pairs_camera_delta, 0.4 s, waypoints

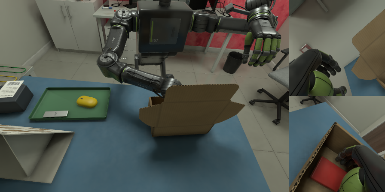R 197 93 676, -1 68 73, 100 -4 5, 79, tips 14 -3 124, 21 91 125, 4 90 125, -12 91 122, -27 90 108. L 366 -123 500, -10 92 38, 12 -36 92, 33, tips 15 -23 124, 21 -71 126, 4 -71 126, -13 -72 122, -27 -74 109. Base. Camera 1367, 4 -68 -73

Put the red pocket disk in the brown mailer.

R: position x=+0 y=-10 z=-10 grip=-13 thumb thumb_x=+1 thumb_y=+10 thumb_z=+1 index index_x=+0 index_y=-4 index_z=+0 middle middle_x=+0 middle_y=+0 middle_z=+0 ring ring_x=+0 ring_y=+1 ring_z=+0 little little_x=+0 little_y=+3 little_z=-1 | L: position x=+0 y=+0 z=+0 grip=+1 thumb thumb_x=+0 thumb_y=+0 thumb_z=+0 index index_x=+0 index_y=+0 index_z=+0 middle middle_x=+0 middle_y=+0 middle_z=+0 ring ring_x=+0 ring_y=+0 ring_z=+0 little little_x=+0 little_y=+1 little_z=+0
